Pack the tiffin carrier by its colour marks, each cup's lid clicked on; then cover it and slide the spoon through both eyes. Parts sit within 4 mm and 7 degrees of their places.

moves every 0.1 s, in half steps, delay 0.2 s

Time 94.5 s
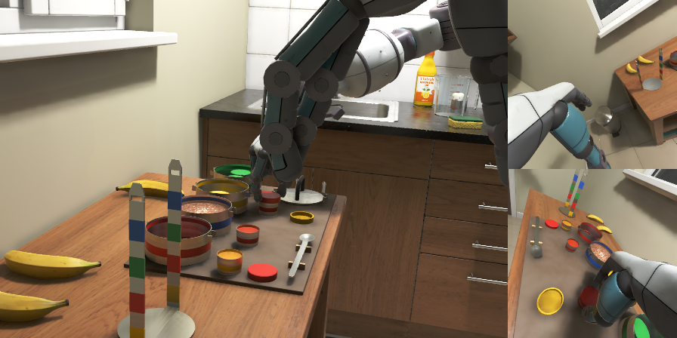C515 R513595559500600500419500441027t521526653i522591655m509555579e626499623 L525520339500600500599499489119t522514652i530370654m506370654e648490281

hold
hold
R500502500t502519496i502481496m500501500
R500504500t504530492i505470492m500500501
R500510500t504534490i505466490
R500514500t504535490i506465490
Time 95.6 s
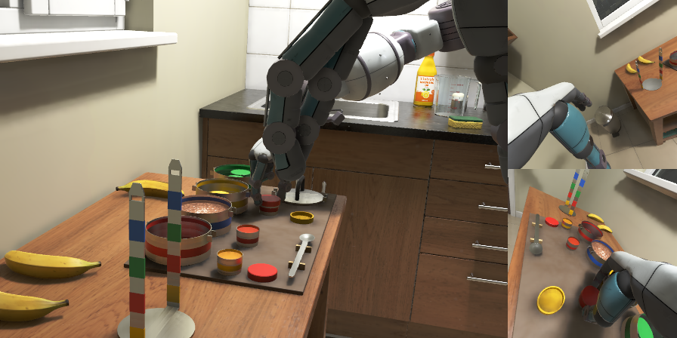C515 R513597559499600500419499442026t522526653i523590654m509556579e626500623 L525520339500600500599500489119t522514652i530370654m506370654e648490281

R500514500
R500510500499500498500
R500506500
hold
hold
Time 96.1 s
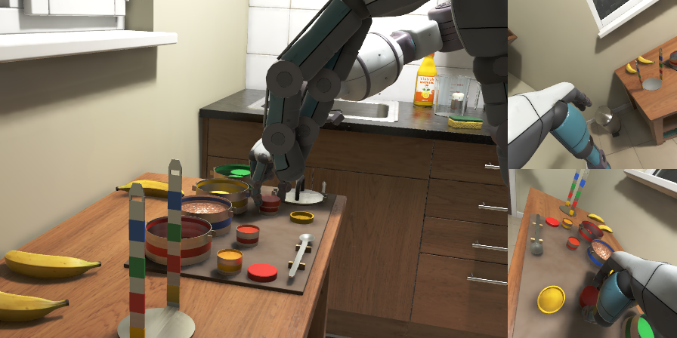C515 R513597559500600500419500441026t522526653i523590655m509556579e626500623 L525520339500600500599500489119t522514652i530370654m506370654e648490281

R502508499506500505500t503532491i504468491
R503508497514500510500t502525494i503474494m500500499e503492501
R506508494521500514500t501518496i501481496e504494501
R506508492529498518500t501513498i501486498e509510501
R506508492530498522500t501509499i501489499e511522501
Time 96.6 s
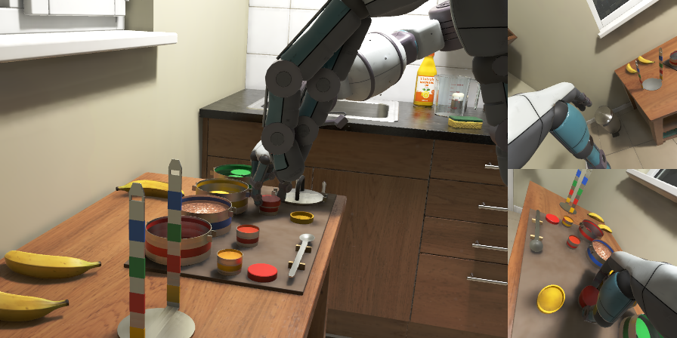C515 R514597558493599509419499442027t521526653i522591655m509556578e627499623 L525520339500600500599500489119t522514652i530370654m506370654e648490281

R506510494528500523500t501508499i501492499
R505510494522500518500t501504500i501496500m500500501
R501508497513500508500m500499504
R500508500505500503500m500499505
Rm500499505
